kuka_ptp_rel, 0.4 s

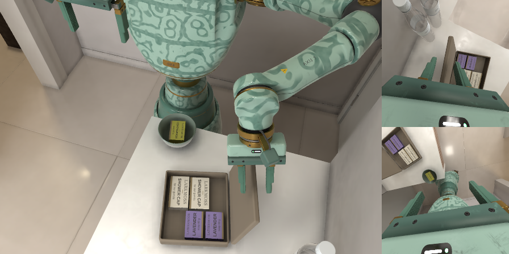R joints 136 19 -96 90 -94 120 -150, 408 -53 429, 0 0 -100, 0 -100 0, 110. L joints 121 53 -118 100 103 -88 87, 564 350 236, 38 23 -90, 25 -96 -14, 43. Torso joints 352. Camera 875 306 862, -54 -18 -82, -31 95 0

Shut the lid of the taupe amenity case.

R: PTP_REL {A1 -0.20, A2 0.20, A3 -0.03, A4 0.22, A5 -0.04, A6 -0.18, A7 0.08}
L: PTP_REL {A1 -2.65, A2 -12.00, A3 -2.65, A4 -3.07, A5 -0.17, A6 -4.27, A7 8.99}
L: GRIP(31.0)
SET_torso({t1 1.1})
